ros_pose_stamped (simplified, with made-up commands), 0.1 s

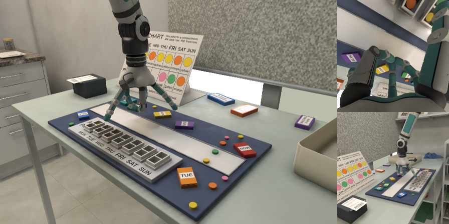R 566 142 70, 1 0 -100, 35 94 0, 0, tips 0 -6 133, 107 -35 134, 7 5 134, -6 5 135, -106 -35 134. Base. Camera 151 -470 383, 61 69 -40, 75 -66 -1
pose: {position: {x: 0.5663, y: 0.1423, z: 0.0696}, orientation: {x: 0.180, y: 0.984, z: 0.001, w: 0.004}}
gripper: {position: 0.0000}
thumb: {thumb_x: 0.0000, thumb_y: -0.0062, thumb_z: 0.1330}
index: {index_x: 0.1068, index_y: -0.0349, index_z: 0.1342}
middle: {middle_x: 0.0065, middle_y: 0.0051, middle_z: 0.1342}
ring: {ring_x: -0.0058, ring_y: 0.0051, ring_z: 0.1348}
little: {little_x: -0.1064, little_y: -0.0348, little_z: 0.1344}
base: {forward: 0.0000, left: 0.0000, turn_left: 0.000}

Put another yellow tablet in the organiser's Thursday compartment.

pose: {position: {x: 0.5664, y: 0.1424, z: 0.0695}, orientation: {x: 0.180, y: 0.984, z: 0.001, w: 0.003}}
thumb: {thumb_x: 0.0000, thumb_y: -0.0035, thumb_z: 0.1303}
index: {index_x: 0.1018, index_y: -0.0329, index_z: 0.1382}
middle: {middle_x: 0.0019, middle_y: 0.0027, middle_z: 0.1310}
ring: {ring_x: -0.0013, ring_y: 0.0021, ring_z: 0.1313}
little: {little_x: -0.1026, little_y: -0.0334, little_z: 0.1368}
base: {forward: -0.0002, left: -0.0002, turn_left: 0.000}
